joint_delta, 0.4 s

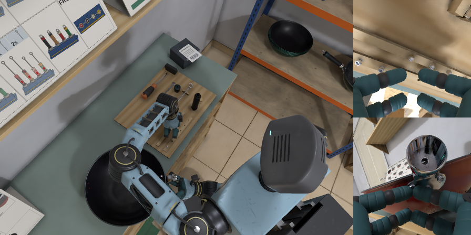R joints -29 -6 -42 88 139 -39 -55, 261 192 61, 53 79 31, 84 -44 -32, 0, tips 19 -7 109, 19 8 109, -19 6 110, -19 -7 113. L joints 87 16 -105 83 -79 70 17, 445 -7 44, -15 -14 -98, 68 -73 0, 12, tips 19 14 109, 19 -14 109, -19 -14 109, -19 14 109. Torso joints 727. Base. Camera 105 348 1090, 32 -34 -88, -60 -80 9

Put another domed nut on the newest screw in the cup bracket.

Rt500503499i500495497m500498498r500502499 L474496484485480465545501t500500500i500500500m500499500r500500500 B500500500
